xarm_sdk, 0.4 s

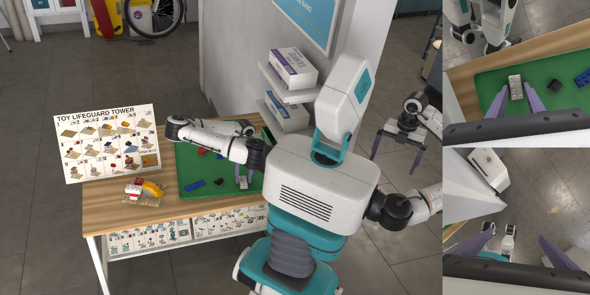R 330 -174 303, 0 0 -100, 0 -100 0, 128. L 212 363 26, -10 -7 -99, -60 80 1, 43. Base. Camera -912 -221 1246, 65 41 -64, 54 -84 2
right.set_servo_cartesian([329.8, -173.7, 303.3, -179.9, 0.0, 0.0])
right.set_gripper_position(850)
left.set_servo_cartesian([212.3, 362.7, 25.6, 179.7, -7.0, -142.9])
left.set_gripper_position(288)
base.move(0.0, 0.0, 0.0)

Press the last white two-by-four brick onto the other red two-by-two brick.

right.set_servo_cartesian([329.6, -173.6, 303.4, -179.9, 0.0, 0.0])
left.set_servo_cartesian([212.4, 362.5, 24.2, 180.1, -6.8, -142.9])
left.set_gripper_position(22)
base.move(-0.1, 0.1, 0.0)
